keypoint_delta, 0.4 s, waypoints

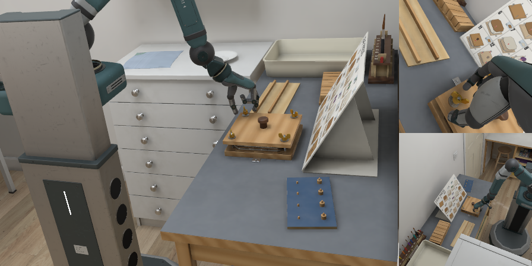R 68 635 1433, 0 100 -1, 100 0 8, 27, tips 15 19 125, 15 78 125, 6 43 71. Base. Camera 711, -5 44 90, 99 12 0

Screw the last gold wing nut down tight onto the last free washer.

R456500492505500502496500500t500500500i500497500m500500503 B500500500
